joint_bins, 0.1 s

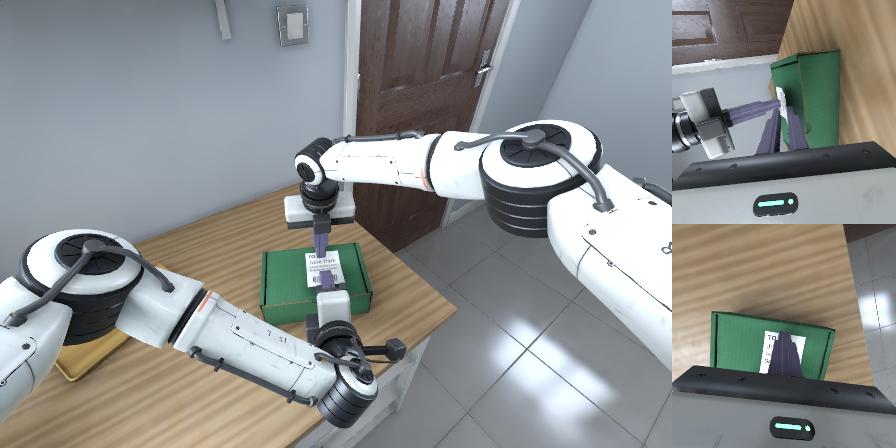R joints 93 -1 -119 48 105 -64 45, 620 -29 869, 17 1 -99, 3 -100 0, 0. L joints 78 -3 -125 97 10 -94 36, 525 -33 880, 93 2 -37, -37 -1 -93, 12. Torso joints 386. Base. Camera 152 -10 1363, 75 -9 -66, -12 -99 0

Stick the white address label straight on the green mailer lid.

128 128 128 128 128 128 128 0 128 128 128 128 128 128 128 34 128 128 128 128
